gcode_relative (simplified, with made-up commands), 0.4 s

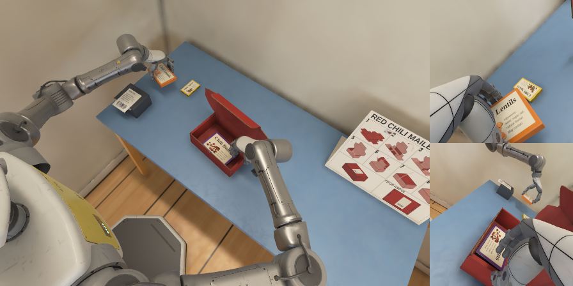R 621 -112 918, 0 0 -100, 0 100 0, 32, tips 15 26 134, 24 75 135, 6 75 135, -12 75 132. L 686 439 906, 0 0 -100, -99 15 0, 80, tips 10 -1 134, 24 -97 136, 7 -97 135, -11 -97 131. Base. Camera 246 -297 1828, 34 29 -89, 70 -71 3

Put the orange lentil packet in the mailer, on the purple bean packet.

T1 G91 G1 X-0.2 Y-0.4 Z0.1 A0.0 B0.0 C0.0 S33.0
T2 G91 G1 X-13.1 Y-93.5 Z3.8 A0.2 B-0.2 C2.0 S65.3
